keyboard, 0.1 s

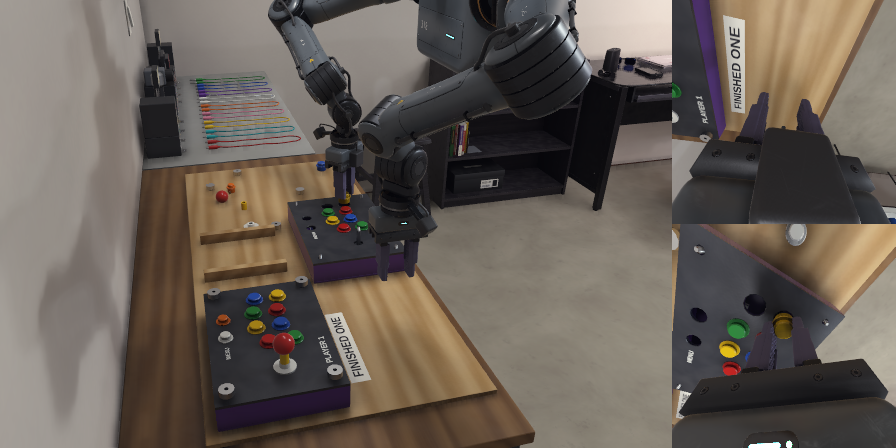R 18 621 1363, 0 100 0, 58 0 81, 23. L 106 578 924, 0 100 0, 97 0 25, 40. Base. Camera 720, 0 46 89, 100 0 0

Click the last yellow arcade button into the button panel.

R> f1 x7
